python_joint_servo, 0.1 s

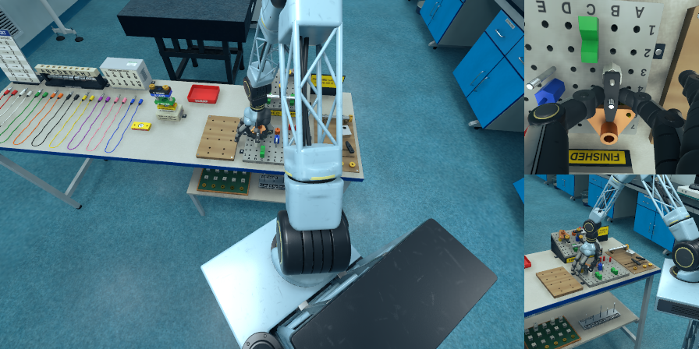R joints 30 40 10 115 -15 24 -59, 611 -219 62, 3 0 -100, 64 77 1, 14, tips 0 -20 175, 30 95 176, 0 17 178, -30 95 177. Torso joints 625. Camera -2 165 876, 44 -29 -85, -55 -83 0
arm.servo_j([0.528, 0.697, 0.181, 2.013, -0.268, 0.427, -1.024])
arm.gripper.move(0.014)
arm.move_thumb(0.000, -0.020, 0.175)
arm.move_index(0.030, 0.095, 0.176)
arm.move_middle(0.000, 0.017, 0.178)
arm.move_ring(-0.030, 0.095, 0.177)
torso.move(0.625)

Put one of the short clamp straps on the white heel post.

arm.servo_j([0.527, 0.699, 0.180, 2.013, -0.269, 0.425, -1.023])
arm.gripper.move(0.016)
arm.move_thumb(0.000, -0.021, 0.175)
arm.move_index(0.030, 0.094, 0.176)
arm.move_middle(0.000, 0.018, 0.178)
arm.move_ring(-0.030, 0.094, 0.177)
